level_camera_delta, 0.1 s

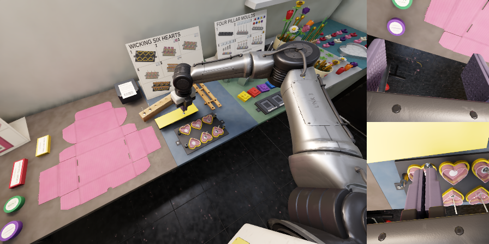R 0 496 394, 0 100 0, 85 0 53, 1. L -603 353 49, 0 100 0, 79 0 61, 94. Camera 1397, 0 85 53, 100 0 0

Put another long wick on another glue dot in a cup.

R546501479500506500501 L500500500500500500500
